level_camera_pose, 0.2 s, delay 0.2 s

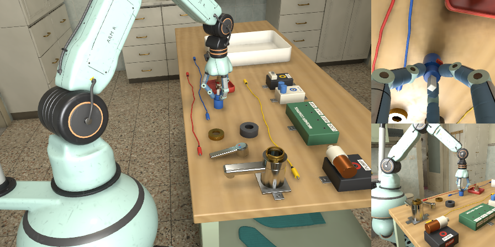R 84 512 982, 0 100 0, 99 0 -13, 21, tips 0 -20 146, 15 9 145, -15 9 145. Base. Camera 562, -4 54 84, 100 7 0
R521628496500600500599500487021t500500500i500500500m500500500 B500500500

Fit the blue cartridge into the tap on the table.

R521628495500600500599500487004t500510497i489494495m511494496
